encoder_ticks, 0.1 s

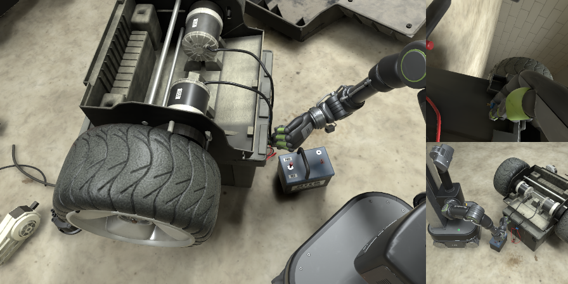R joints 123 25 -1 103 -103 69 -46, 479 -61 250, 74 55 -40, -51 84 21, 0, tips 12 41 113, 20 56 111, 6 50 61, -12 48 56, -26 46 51. Torso joints 122. Camera 172 295 1119, 42 -23 -88, -63 -77 -10
3443,2335,2037,3217,881,2836,1522,0,12,41,113,20,56,111,6,50,61,-12,48,56,-26,46,51,122

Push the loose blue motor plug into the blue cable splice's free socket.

3443,2335,2037,3217,881,2836,1522,0,17,55,109,22,44,106,6,50,62,-12,48,55,-26,46,51,122
